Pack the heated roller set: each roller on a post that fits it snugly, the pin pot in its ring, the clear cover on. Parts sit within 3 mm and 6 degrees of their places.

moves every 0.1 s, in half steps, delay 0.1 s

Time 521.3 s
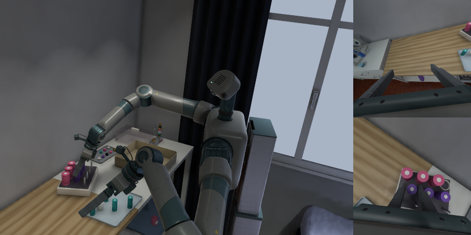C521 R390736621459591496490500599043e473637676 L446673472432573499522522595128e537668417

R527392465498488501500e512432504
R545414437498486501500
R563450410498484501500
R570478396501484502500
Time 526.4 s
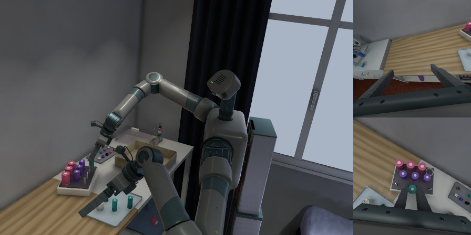C521 R405722636455589500499500600025e483622693 L446673473432573499522522595128e537668417

R474496616500518500500
R478504594500514500500
R488504558
R495502529
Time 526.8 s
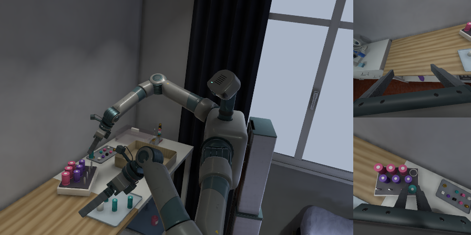C521 R401721654456590504509500600025e489626703 L447673473432573499522522595128e537668417

hold
hold
hold
R504524502
R505550504
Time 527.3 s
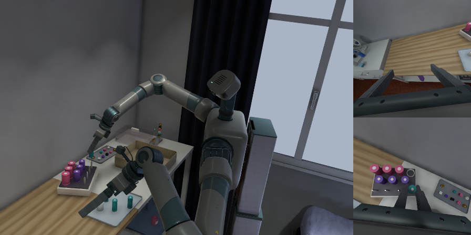C521 R400722656456589505510499599025e490627704 L447673472432573499522522595128e537669417

R505572504
R504576502
R503572501e485540488
R502566503
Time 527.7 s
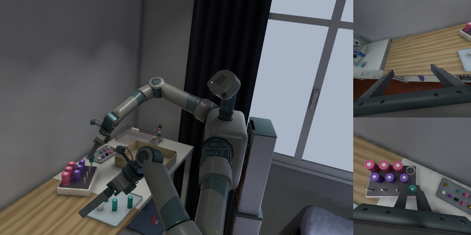C521 R400732657456590505510500599025e488633703 L446673473432573499522522595128e537668417

R501546502
R504526502500500500511
R503510501
hold
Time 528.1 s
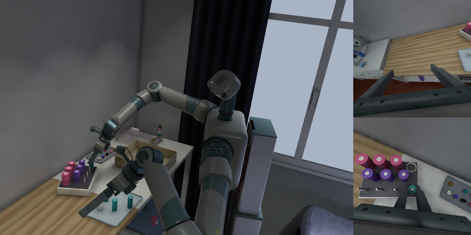C521 R400741657456590505510499599030e486638702 L446673472432573499522522595128e537668417

hold
R501498502
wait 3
R504466502
R503434501
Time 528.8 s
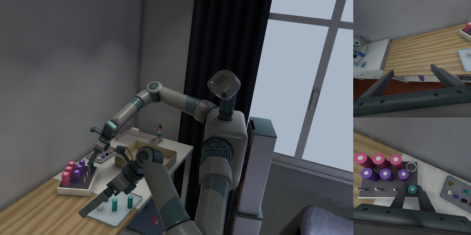C521 R400741657456590505510499599036e486638702 L447673472432573499522522595128e537668417

R507394496500494500500
R517382486502488499500
R541392461502482499500e524430511
R568418433501480497500e521438506
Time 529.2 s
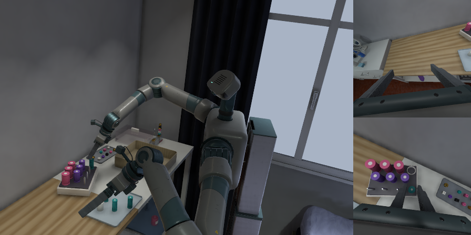C521 R401727656455589504507499600036e489630704 L446673472432573499522522595128e537669417

R588454413499480498500e509456496
R599482403499480498500
R603500398499482498500
R606508396501480497500
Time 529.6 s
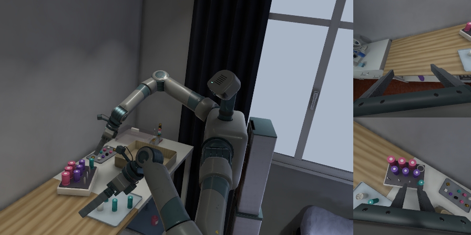C521 R414717643456590499496499600036e492621705 L447673472432573499522522595128e537668417

R606512396501480497500
R606512396501480497503
R605512397499480498500
R606512399499482498500
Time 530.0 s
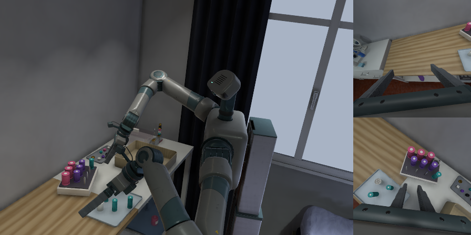C521 R431719625457590495484498599037e488621700 L447673472432573499522522595128e537668417

R606514399498480497500e460506436
R606516399498480497500
R603522398499480498500
R601536402499480498500
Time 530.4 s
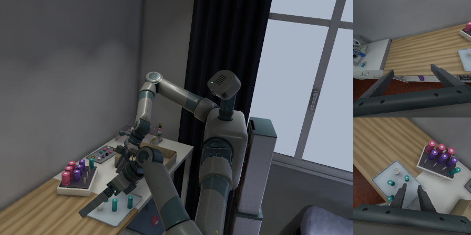C521 R449721608459590490473499596039e482622690 L447673472432573499522522595128e537668417

R588562415499480498500
R570586435499482498500
R546594460499486498500
R524586482499490498500
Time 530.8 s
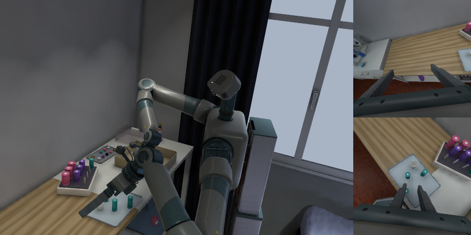C521 R464730592461591485463499593039e473631676 L447673472432573499522522595128e537668417

R508554494
R504528499
hold
hold
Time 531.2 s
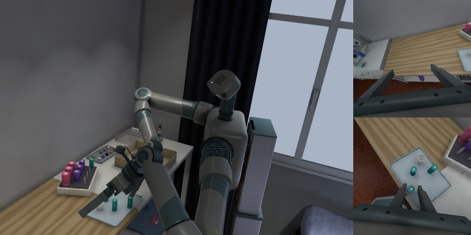C521 R466742590462591483459500591039e471641674 L446673473432573499522522595128e537668417

hold
hold
R501520502
R503544501500498500500
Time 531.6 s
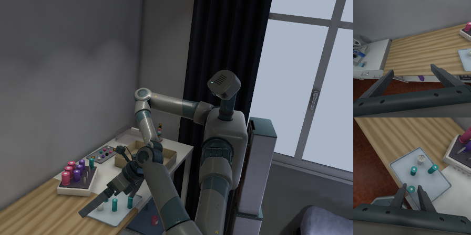C521 R466742590462591483459500591039e471641674 L447673472432573499522522595128e537668417

R503560501
R503558501
R501538502
hold
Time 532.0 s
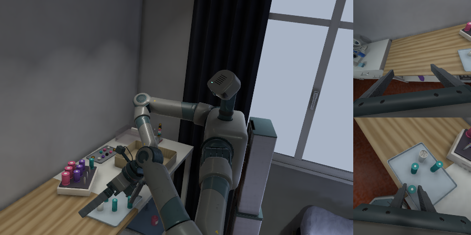C521 R466752590463591483458500591039e471649673 L446673472432573499522522595128e537668417

hold
R503500501500500500462
hold
hold
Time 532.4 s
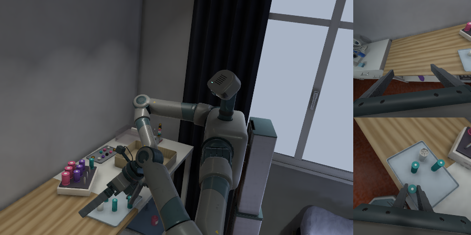C521 R466753590462591483458500591026e471651673 L447673472432573499522522595128e537668417

hold
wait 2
R501472502
R501444504500502500500
R496408508500506500500
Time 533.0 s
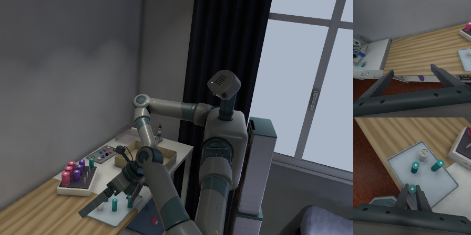C521 R466751590463591483458500591025e471650673 L446673472432573499522522595128e537668417

R490390514500510500500
R467392529500514500500
R444408549500516500500
R420434567500518500500
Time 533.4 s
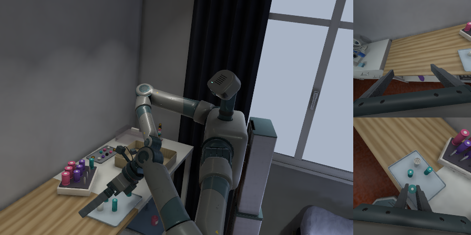C521 R463734593461591485463500593025e472636675 L447673472432573499522522595128e537668417

R407452576500518500500
R403468581501520502500
R401476582501520502500
R400480585501520502500
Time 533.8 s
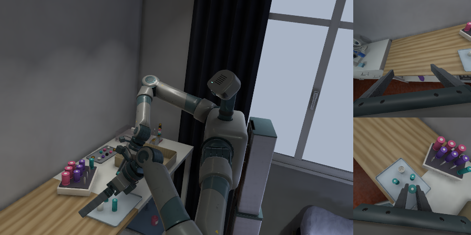C521 R447726605460591489474500596025e479625686 L447673473432573499522522595128e537668417

R400482585501520502500
R399482586501520502500
R400482585500518500500
R400482585500518500500
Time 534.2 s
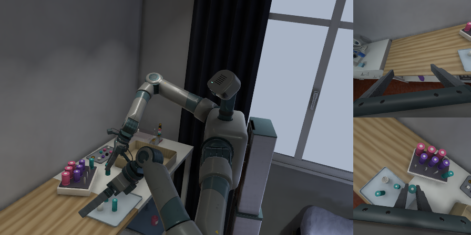C521 R430724619459591495485499599025e483623693 L447673472432573499522522595128e537668417

R400482585499520503500
R400484585499520503500e503502505
R404488583501520502500
R415496571501514502500
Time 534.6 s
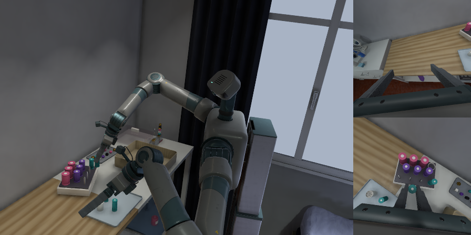C521 R412721633459591499496500600025e485623697 L447673473432573499522522595128e537668417

R432502557501510502500
R459504537
R482502519
hold
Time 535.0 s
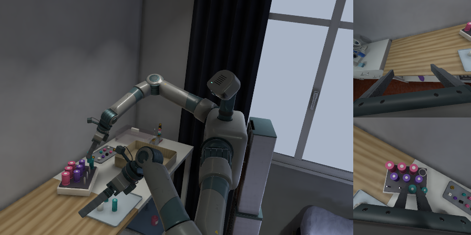C521 R401722642459591501502499600025e484625696 L446673472432573499522522595128e537668417

hold
hold
hold
R503524501
R504548502
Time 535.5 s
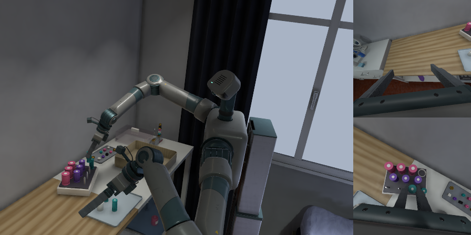C521 R401722642459591502502499600025e484626696 L447673472432573499522522595128e537668417

R506570501
R504574502
R503572501e485546488
R503566501498500501500e488538489
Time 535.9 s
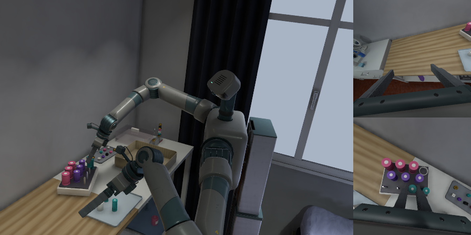C521 R401731642459591502502499600025e483632696 L446673472432573499522522595128e537668417

R503548501e492528491
R503526501498500501510e493520493
Re496514498
hold
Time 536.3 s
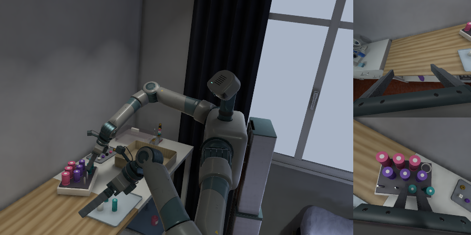C521 R401741642459591501502500600035e481637694 L447673472432573499522522595128e537669417

hold
hold
hold
R503470501
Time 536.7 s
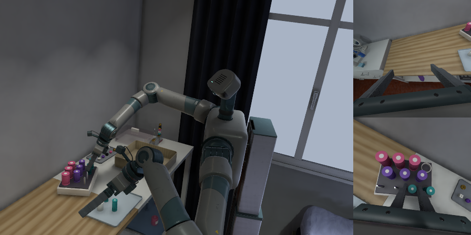C521 R401741642458591501502500600035e481638695 L447673472432573499522522595128e537668417

R503436501
R507398496500494500500
R513382484500490500500e520426508
R535396458500486500500
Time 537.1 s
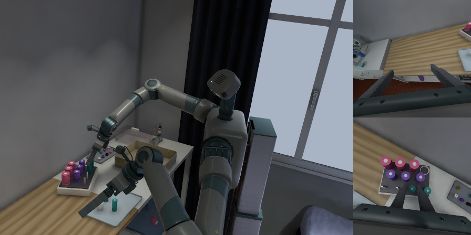C521 R401730642458591500500500600035e483633696 L446673473432573499522522595128e537668417

R558424428500484500500
R575462403500484500500
R582488393500484500503
R585508389500484500500
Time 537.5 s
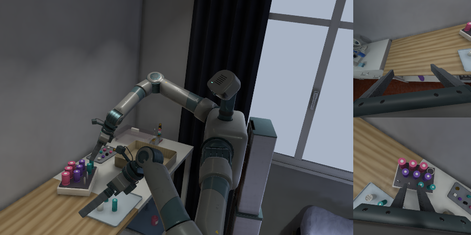C521 R411718629458591497492500600035e485622695 L447673472432573499522522595128e537668417

R586520390500484500500
R585532393498484501500e466512441
R582546395498484501500e463524441
R571570412498484501500
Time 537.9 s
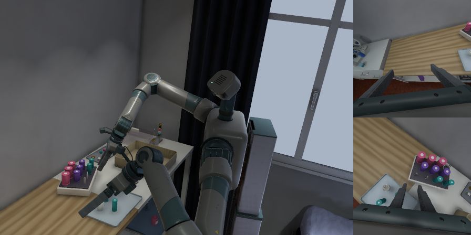C521 R425722611458590493482499598038e480622688 L447673472432573499522522595128e537668417

R556592432500484500500
R536596460500488500500
R518584481498490501500
R508554494
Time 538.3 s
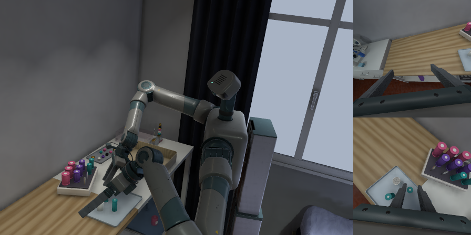C521 R433737600458590490474499597038e474632679 L446673472432573499522522595128e537668417

hold
R501506502
hold
hold
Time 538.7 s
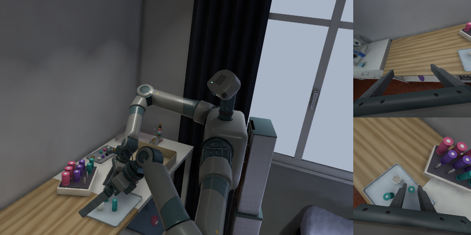C521 R433742599458590488473500596038e474638679 L447673473432573499522522595128e537668417

hold
R503522501
R503544501
R503560501
R501556502500500500500
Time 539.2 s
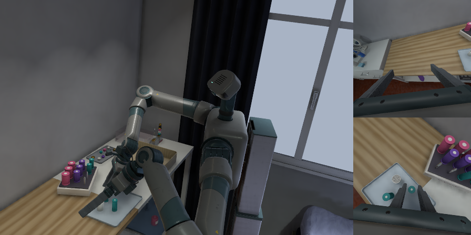C521 R433745599458590488473500596038e473640678 L447673472432573499522522595128e537668417

R503538501
hold
hold
R501498502500500500462
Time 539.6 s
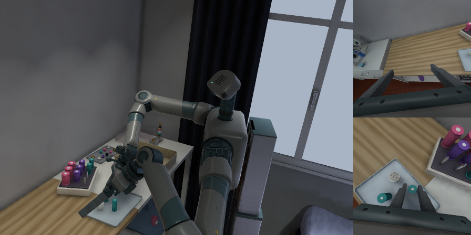C521 R433753599459590489473500596038e472646677 L446673472432573499522522595128e537668417

hold
hold
hold
hold
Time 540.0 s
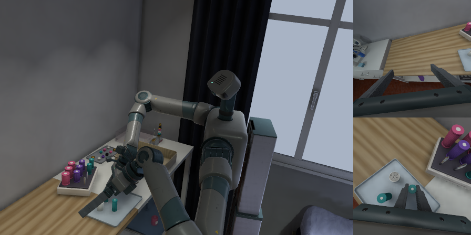C521 R433753599459590489473500596025e472646677 L447673472432573499522522595128e537668417

hold
R503472501
R501444502
R502410503500504500500
R501392504500508500500
R488384518500510500500
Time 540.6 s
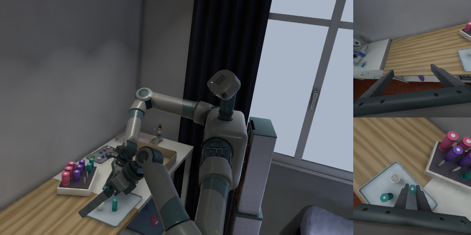C521 R433746599458590489473500596025e473641678 L446673472432573499522522595128e537668417

R469390533500512500500
R446410553500514500500
R428432569500516500500
R416454580500516500500
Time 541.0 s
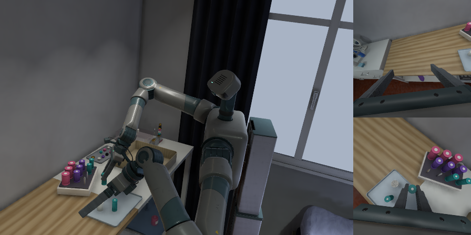C521 R429728603458590492480500598025e476627682 L447673472432573499522522595128e537668417

R410468586500514500500e518484527
R410480589500514500500
R410484586501514502500
R423494575501512502500
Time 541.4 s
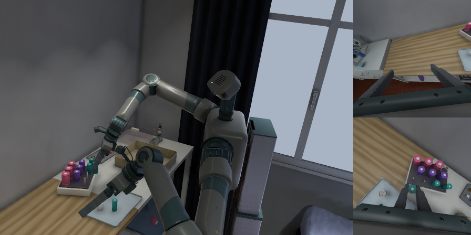C521 R414721617458591495488500599025e480623687 L447673473432573499522522595128e537668417

R439504560501508502500
R463506539
hold
hold
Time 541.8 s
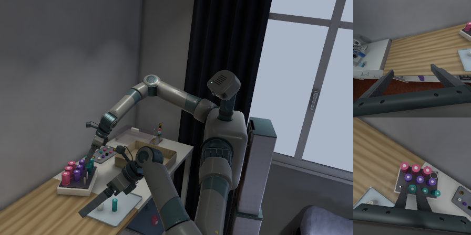C521 R402721628458591498494500600025e480626689 L446673473432573499522522595128e537668417

hold
hold
hold
R503524501
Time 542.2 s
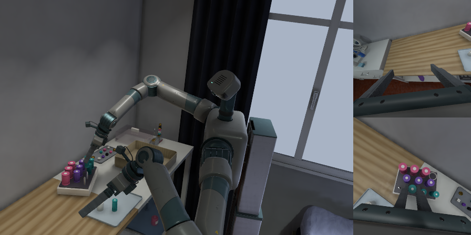C521 R401722628457590498494499600025e480626689 L447673472432573499522522595128e537668417

R503550501
R503572501e485544488
R503574501498500501500e485548488
R503572501e487544487
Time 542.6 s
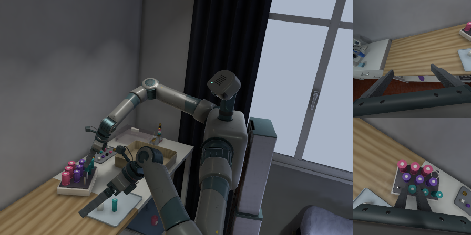C521 R401730628457590498494499600025e479630689 L447673472432573499522522595128e537668417

R503566501e488546489
R503548501
R503526501500500500511
hold
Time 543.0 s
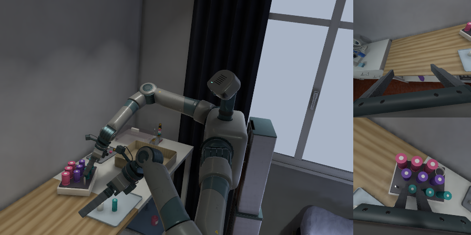C521 R401741628457590498494500600025e477637687 L446673472432573499522522595128e537668417

hold
hold
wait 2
R502468503
R503436501
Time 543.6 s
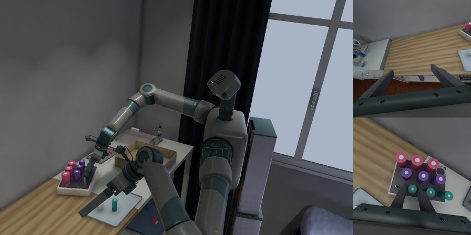C521 R401741628457590498494500600036e477638687 L447673472432573499522522595128e537668417

R505398497498496501500
R516382487500490500500
R539394465500484500500e518428505
R566420437500482500500
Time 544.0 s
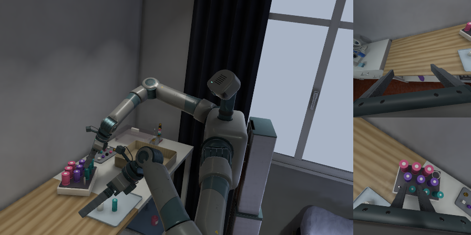C521 R402725627457590496491500600036e479630689 L447673472432573499522522595128e537668417

R586456416500482500500
R597484407500484500500
R602504404500484500500
R602512401499484498503
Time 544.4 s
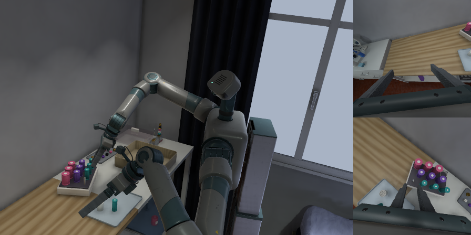C521 R416718613457590492480500598036e481621688 L447673472432573499522522595128e537668417

R602516401499482498500e476500449
R602520401499482498500
R602528404500482500500
R598542409500482500500
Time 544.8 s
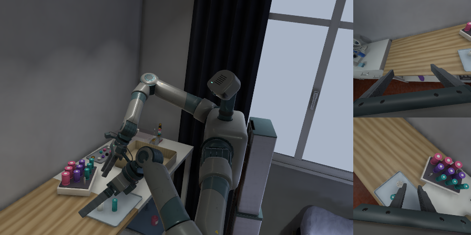C521 R433721596459590488471500596039e477621680 L447673472432573499522522595128e537668417

R582568421499482498500
R565588438499484498500
R541594463499488498500
R522584483500490500500
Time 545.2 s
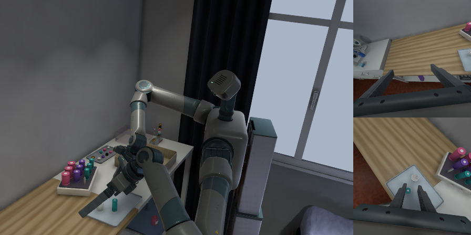C521 R446733583460590484461500592039e471629669 L447673472432573499522522595128e537668417

R509554496
R504526499
hold
hold
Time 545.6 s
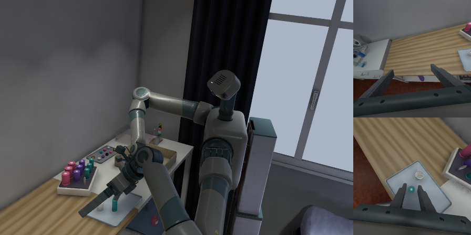C521 R448742581461590483458500591039e469638666 L447673473432573499522522595128e537668417

hold
hold
R502522503
R504544502497500499500
R503560501
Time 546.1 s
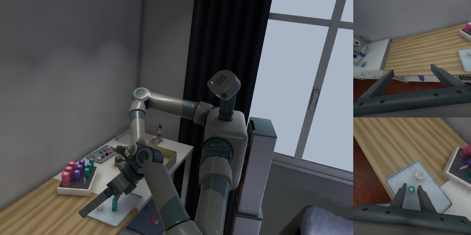C521 R448744581461590483458500591039e469639666 L447673472432573499522522595128e537668417

R501556502
R501538502
hold
hold
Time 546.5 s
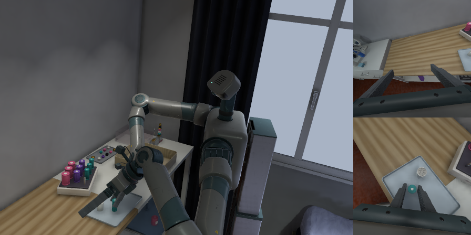C521 R448753581461590482458501591039e469647666 L446673472432573499522522595128e537668417

R503500501501500502462
hold
hold
hold
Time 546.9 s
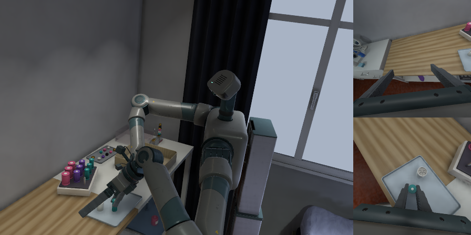C521 R448753581461590482458500591025e469648666 L447673472432573499522522595128e537668417

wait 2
R501474502
R501444502
R499408503500504500500
R497388507499508498500
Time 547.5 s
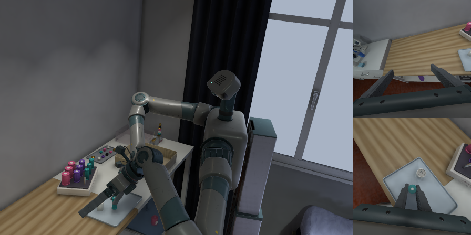C521 R448748581461590482458500591025e469645666 L446673472432573499522522595128e537668417

R479386519500512500500
R457396536500514500500
R432418553500516500500
R413438565500516500500
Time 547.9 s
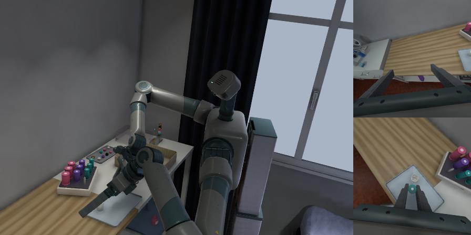C521 R443730585460590485465500594025e471630669 L447673472432573499522522595128e537668417

R405458570500516500500
R398470575500516500500
R397480576500516500500
R397482576501516502500
